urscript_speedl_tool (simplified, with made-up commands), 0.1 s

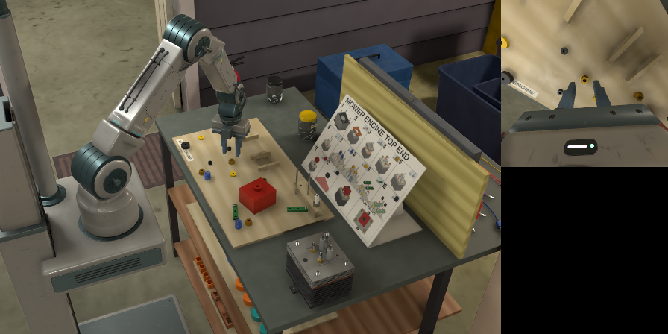R -62 1154 1535, 0 100 0, 94 0 -35, 34. Base. Camera 1926, 0 62 78, 100 0 0

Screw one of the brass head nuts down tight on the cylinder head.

speedl(in_tool([0.002, -0.001, 0.074, 0.00, 0.00, 0.02]), a=5)
rq_move(177)
set_base([0.000, 0.000, 0.00])
